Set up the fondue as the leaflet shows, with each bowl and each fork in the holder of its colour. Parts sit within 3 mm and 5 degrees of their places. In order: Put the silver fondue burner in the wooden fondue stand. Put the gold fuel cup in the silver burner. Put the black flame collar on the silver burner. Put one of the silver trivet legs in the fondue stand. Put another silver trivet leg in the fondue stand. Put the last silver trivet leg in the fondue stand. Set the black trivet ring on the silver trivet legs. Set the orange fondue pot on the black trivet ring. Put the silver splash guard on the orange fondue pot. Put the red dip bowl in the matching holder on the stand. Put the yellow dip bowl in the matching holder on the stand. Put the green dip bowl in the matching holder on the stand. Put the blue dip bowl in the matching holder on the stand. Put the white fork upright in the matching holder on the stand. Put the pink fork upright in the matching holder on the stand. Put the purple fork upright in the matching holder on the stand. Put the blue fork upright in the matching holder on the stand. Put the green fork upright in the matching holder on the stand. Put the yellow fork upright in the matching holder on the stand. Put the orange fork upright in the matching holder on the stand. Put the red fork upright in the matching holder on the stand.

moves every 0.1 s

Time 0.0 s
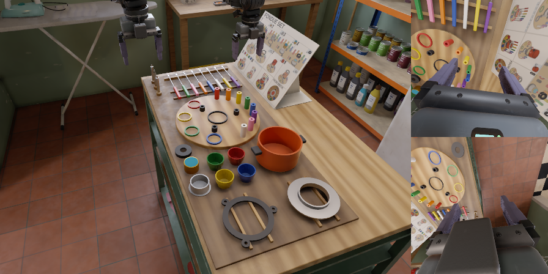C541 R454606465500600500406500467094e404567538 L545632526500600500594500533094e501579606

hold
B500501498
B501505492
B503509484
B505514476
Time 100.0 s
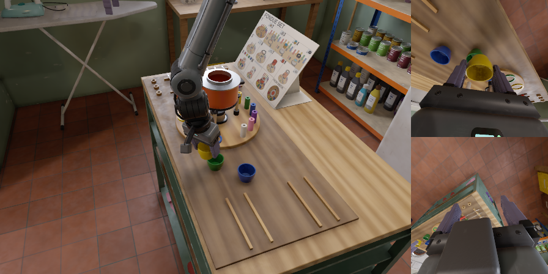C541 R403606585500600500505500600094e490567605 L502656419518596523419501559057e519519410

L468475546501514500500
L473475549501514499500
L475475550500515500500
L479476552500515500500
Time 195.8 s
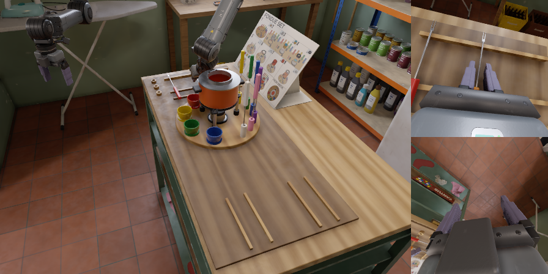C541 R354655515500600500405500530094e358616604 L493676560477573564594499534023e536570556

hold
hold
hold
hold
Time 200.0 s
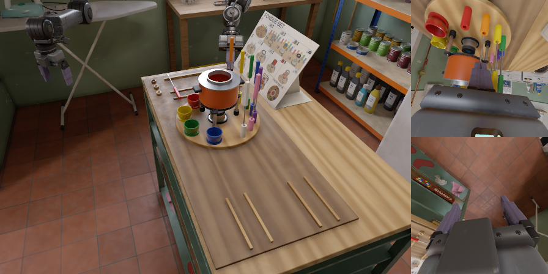C541 R354655515500600500405500530094e358616604 L527641515496569427600500495003e561534603

L500507500
L500514501499500500500
L499518501
L500519502499500500500
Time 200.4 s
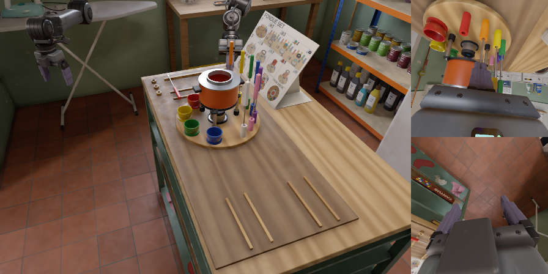C541 R354655515500600500405500530094e358616604 L527646515496568427600500495003e561537599

L501515502
L500511502499500500500
L500508502
L500506502
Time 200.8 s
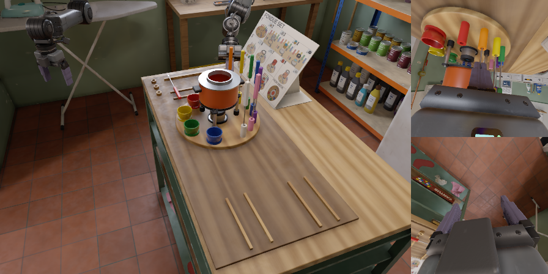C541 R354655515500600500405500530094e358616604 L527652516496567426600500495003e561540595

hold
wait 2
L500502501501500500515
hold
hold
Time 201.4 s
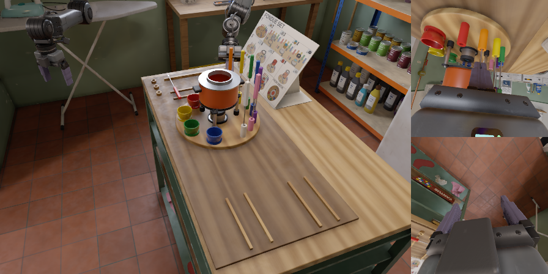C541 R354655515500600500405500530094e358616604 L527652516496567426600500495003e561541594

hold
hold
hold
hold
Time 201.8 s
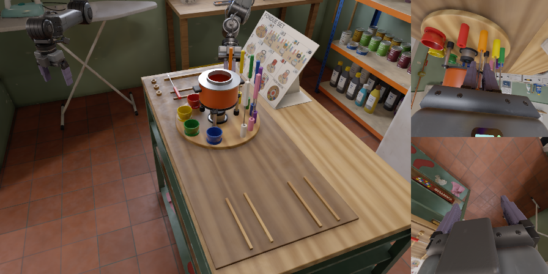C541 R354655515500600500405500530094e358616604 L527653516496567426600500495018e561541594

hold
L500492508
L500485517
L501483521e503485524
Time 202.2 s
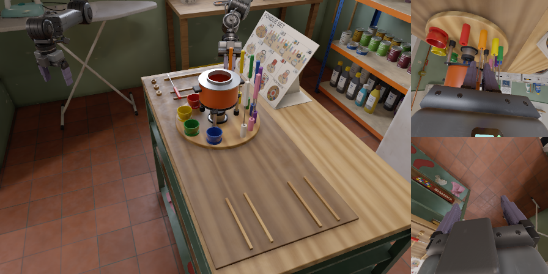C541 R354655515500600500405500530094e358616604 L528648521496567426600500495018e561538598

L499486519502500500505
L492493514506499501500
L485501510511498502500
L476508509516497503500
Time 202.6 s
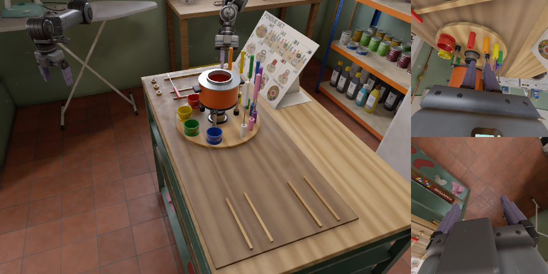C541 R354655515500600500405500530094e358616604 L523647527496576435600503498023e561533604

L471512512521496503500
L467513513525495503500
L464513514527495504500
L462513515528495504500
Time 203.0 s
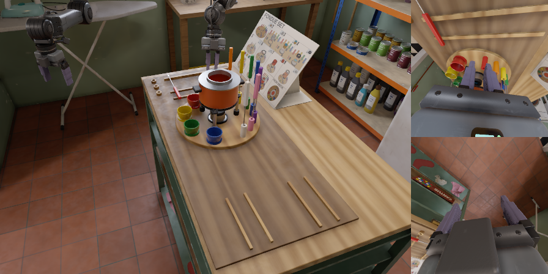C541 R354655515500600500405500530094e358616604 L508652533495594466600508506023e561538594

L461513516529494504500
L460513516530494504500
L459512516531494504500
L458511517531494504500
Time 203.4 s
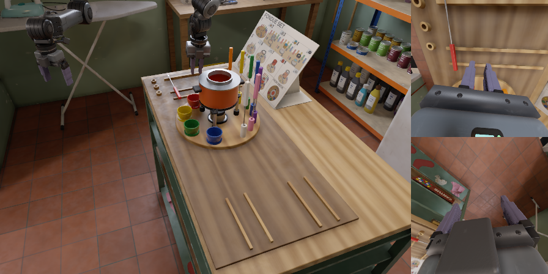C541 R354655515500600500405500530094e358616604 L491657540490599510598508519023e552551572

L458511517530494504500
L458510516529495504500
L459509515529495504500
L464507513525495504500
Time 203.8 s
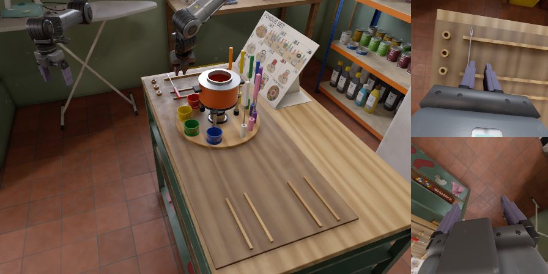C541 R354655515500600500405500530094e358616604 L473661547482585549596503529023e537564554

L470506511521496504500e467516476
L480506509515497502500e474508481
L488507504509498501500e482505488
L494509502e489503493
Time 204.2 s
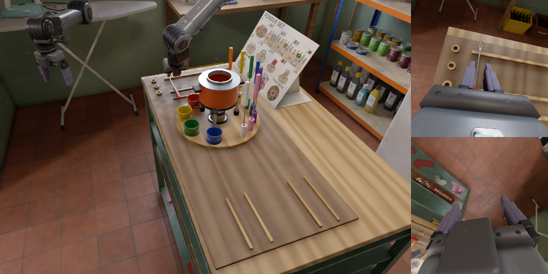C541 R354655515500600500405500530094e358616604 L465664550477573564594500534023e525569545

L498510500e494503497
L501506500e498502499
Le499500499
L500500500
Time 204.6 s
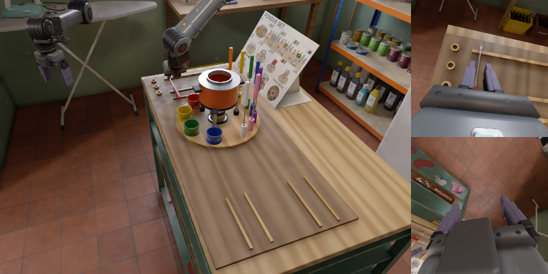C541 R354655515500600500405500530094e358616604 L465667550477573564594500534023e523570545

hold
L500501500
L500508500
L499518501
L499522502
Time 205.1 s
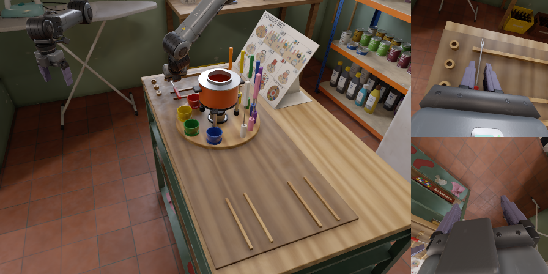C541 R354655515500600500405500530094e358616604 L465672550477573564594500534023e522572544

L499521501
L500514500
hold
L501500500500500500500
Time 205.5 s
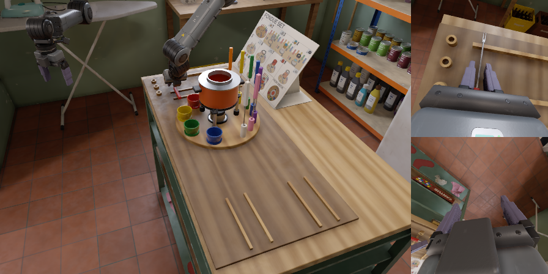C541 R354655515500600500405500530094e358616604 L465677550477573564594500534023e519575544

L500499499500500500478
hold
hold
hold
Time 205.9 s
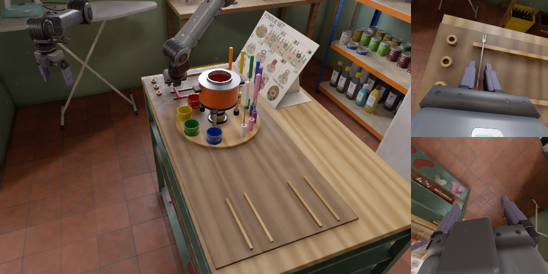C541 R354655515500600500405500530094e358616604 L464676550477573564594500534016e519575544

hold
hold
hold
hold
L500491500
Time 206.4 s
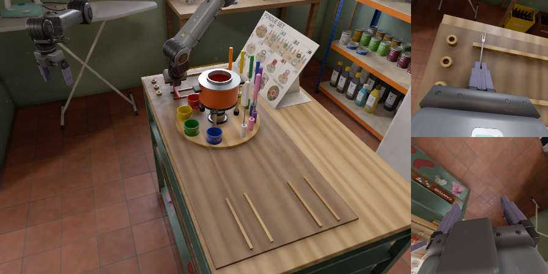C541 R354655515500600500405500530094e358616604 L464676550477573564594500534003e519575544

L501482500
L505482497496501500500
L510486494492503501500
L516486491487505501500
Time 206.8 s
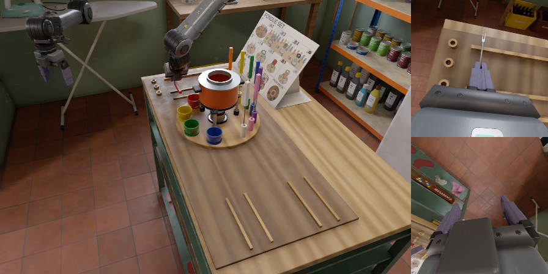C541 R354655515500600500405500530094e358616604 L467669549478577560595502531003e525570546

L521485487482507501500
L526483484478509501500
L530480481475510501500
L531479480473510501500
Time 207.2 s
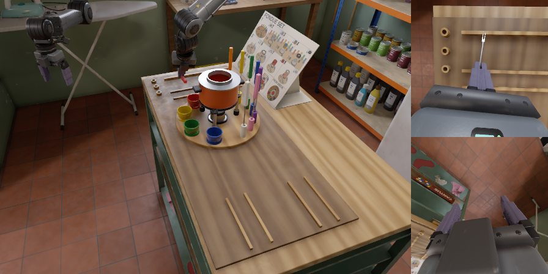C541 R354655515500600500405500530094e358616604 L478662542483592535598512517003e540560556

L531478480473510502500
L530478480473511502500
L530477480473511501500
L530476480473510501500
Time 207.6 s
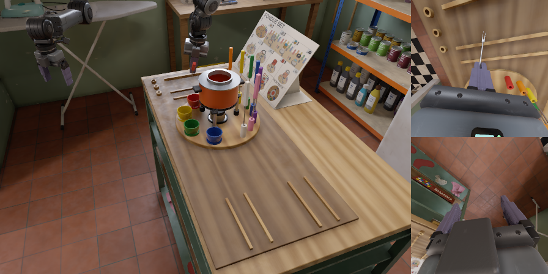C541 R354655515500600500405500530094e358616604 L489653534484599502599516497003e554548575

L529476480473510502500
L529476480473510502500e517477559
L529476481473510502500e511480557
L527477481473510502500e506483551
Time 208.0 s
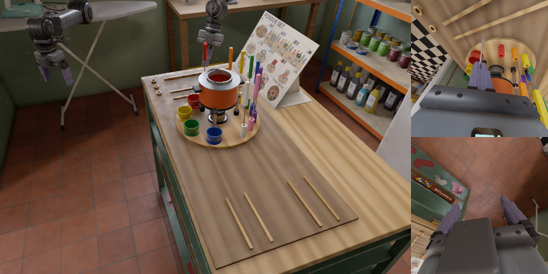C541 R354655515500600500405500530094e358616604 L504641524478590461596512474003e561538599

L526479483475510502500e502487541
L522486485479508501500
L518493488483506501500
L511499493488504501500
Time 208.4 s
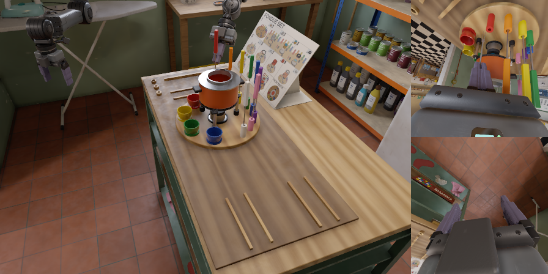C541 R354655515500600500405500530094e358615604 L514634518470573438591503460003e562535612

L507503496493503500500
L503506498
L500507500
L499506500
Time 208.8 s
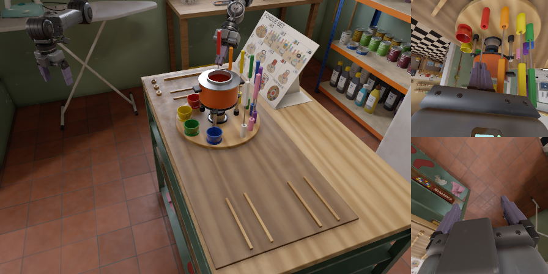C541 R354655515500600500405500530094e358615604 L516636517469569434590500457003e562535611

L500505500
hold
hold
hold
L499503500
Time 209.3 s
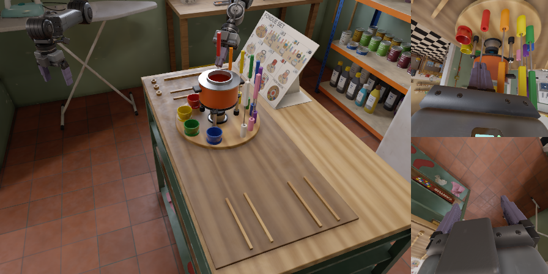C541 R354655515500600500405500530094e358615604 L516638517469569435590500457003e562536610

L499507500
L499508500
L500507501
L500504501
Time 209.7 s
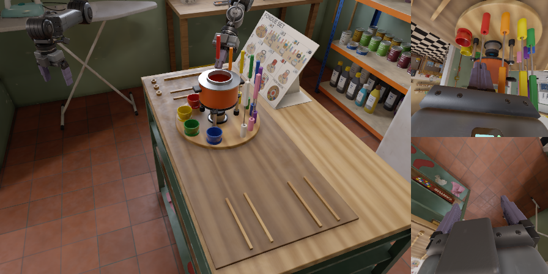C541 R354655515500600500405500530094e358615604 L515641517469569434590500457003e562537608

hold
hold
L500507500499500500500
L501514501
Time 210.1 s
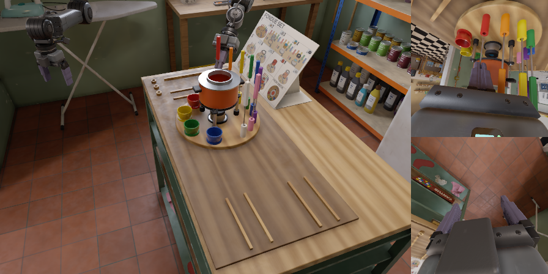C541 R354655515500600500405500530094e358615604 L515642517469569434590500457003e562537607

L501518501499500501500
L501519501499500501500
L500515501
L500510502
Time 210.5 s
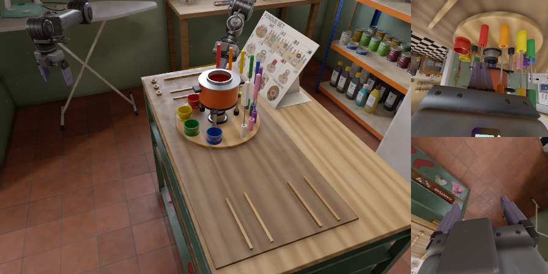C541 R354655515500600500405500530094e358615604 L516649517468567433590500457003e562541600

L501508502
L501507502
hold
hold
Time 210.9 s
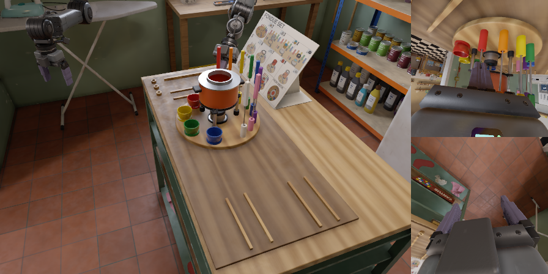C541 R354655515500600500405500530094e358615604 L516652518468567433590500457003e561542598

hold
L501501501500500500515
hold
hold
hold
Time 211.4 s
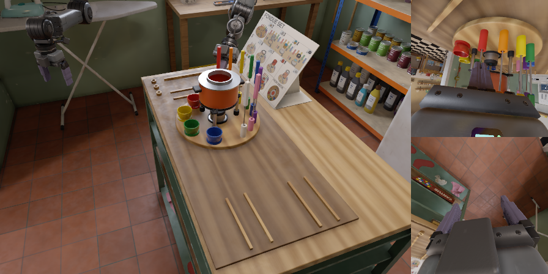C541 R354655515500600500405500530094e358615604 L516652518468567433590500457005e561542598

hold
hold
hold
L499500500
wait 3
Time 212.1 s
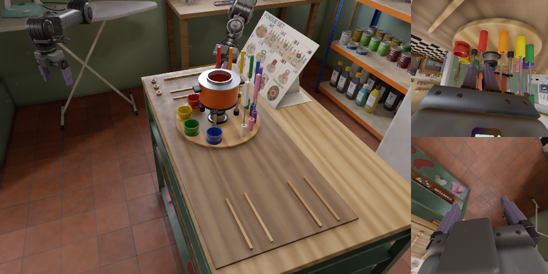C541 R354655515500600500405500530094e358615604 L516653518468567433590500457018e561542598

L504492507
L507485515
L509481519e501482524
L508477517500500500540e500479527
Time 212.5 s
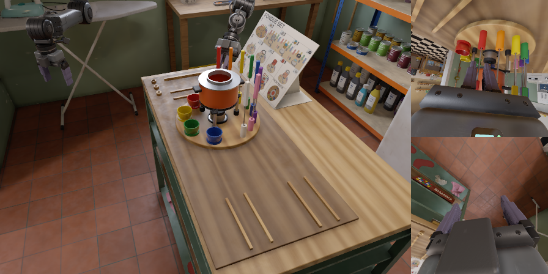C541 R354655515500600500405500530094e358616604 L518647524468567433590500457018e562537606

L505468510500500500540
L503460504500500500540
L502451500500500500540
L502444499501500500540
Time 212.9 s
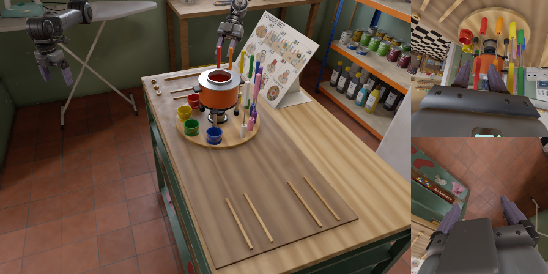C541 R354655515500600500405500530094e358616604 L520630526468567433590500457047e560526620

L506445495502501499540
L511451490504503498532
L520461483507504496500
L529472477511505494500e499489485
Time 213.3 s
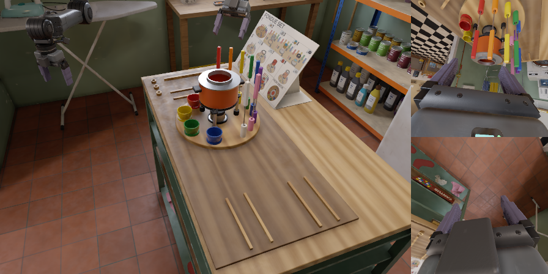C541 R354655515500600500405500530094e358616604 L525608523469573439589499454094e556514627

L535481472513506493500
L537486470513507492500
L534490473512506492500
L528493478511505494500
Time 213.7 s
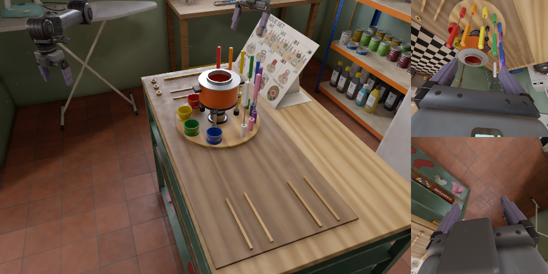C541 R354655515500600500405500530094e358616604 L541601511473586457584499446094e557512612

L518498486507503496500
L510503492504501498500
L505507497
L502509499500500499500
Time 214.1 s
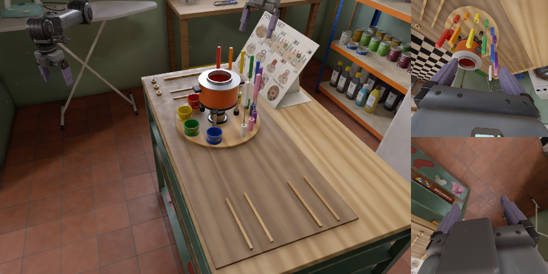C541 R354655515500600500405500530094e358616604 L546602506475590465582501443094e557514603

L500506500
hold
hold
hold
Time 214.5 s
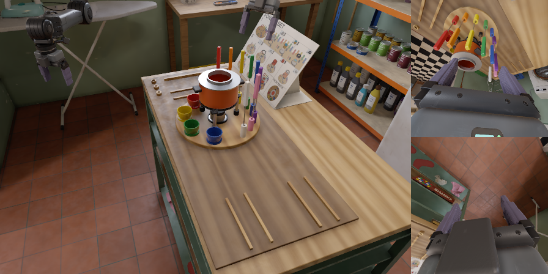C541 R354655515500600500405500530094e358616604 L546604506475590464582500443094e557514603

hold
hold
hold
hold
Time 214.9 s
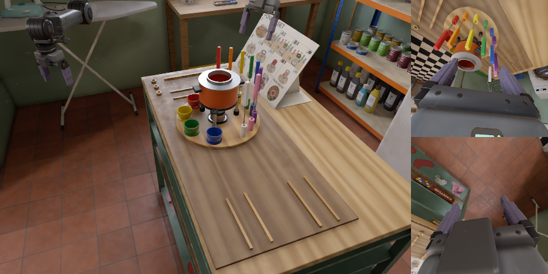C541 R354655515500600500405500530094e358616604 L546604506475590464582500443094e557514603

hold
hold
hold
hold
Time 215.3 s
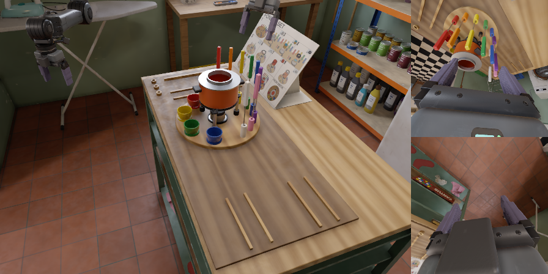C541 R354655515500600500405500530094e358616604 L546604506475590464582500443094e557514603

done
